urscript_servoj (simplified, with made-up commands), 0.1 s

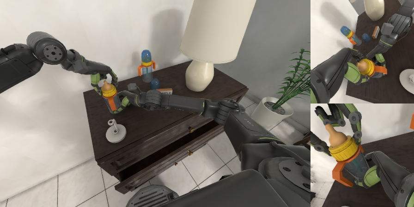R joints 57 33 -72 103 -142 34 -83, 524 52 24, -1 84 -54, 100 1 0, 52, tips 15 12 124, 24 77 125, 7 81 125, -10 43 55, -22 42 51. L joints 97 35 -83 93 93 -63 5, 526 53 138, 1 0 -100, -58 82 0, 48, tips 15 -13 124, 25 -78 125, 5 -75 125, -10 -40 58, -21 -40 53. Torso joints 408. Base. Camera 100 -24 456, 65 -21 -73, -30 -95 0
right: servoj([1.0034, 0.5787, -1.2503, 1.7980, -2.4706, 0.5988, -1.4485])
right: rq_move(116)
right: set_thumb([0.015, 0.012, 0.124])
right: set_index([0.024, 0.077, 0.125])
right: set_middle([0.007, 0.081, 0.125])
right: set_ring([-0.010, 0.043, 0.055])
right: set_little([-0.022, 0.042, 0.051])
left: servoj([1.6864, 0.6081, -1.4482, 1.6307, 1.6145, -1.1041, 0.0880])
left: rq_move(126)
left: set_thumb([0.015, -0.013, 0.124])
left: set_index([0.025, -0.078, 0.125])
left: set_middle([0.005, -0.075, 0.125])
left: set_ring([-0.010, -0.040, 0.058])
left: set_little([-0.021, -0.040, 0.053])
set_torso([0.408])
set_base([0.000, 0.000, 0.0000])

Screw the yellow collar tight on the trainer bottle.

right: servoj([1.0079, 0.5798, -1.2526, 1.7956, -2.4607, 0.5977, -1.4514])
right: rq_move(155)
right: set_thumb([0.019, 0.056, 0.111])
right: set_index([0.022, 0.055, 0.120])
right: set_middle([0.006, 0.058, 0.119])
left: servoj([1.6451, 0.5789, -1.3932, 1.5195, 1.7793, -1.1591, -0.2677])
left: rq_move(166)
left: set_thumb([0.018, -0.056, 0.111])
left: set_index([0.022, -0.054, 0.119])
left: set_middle([0.005, -0.053, 0.118])
left: set_ring([-0.010, -0.041, 0.057])
left: set_little([-0.021, -0.040, 0.052])
set_base([0.000, 0.000, 0.0003])
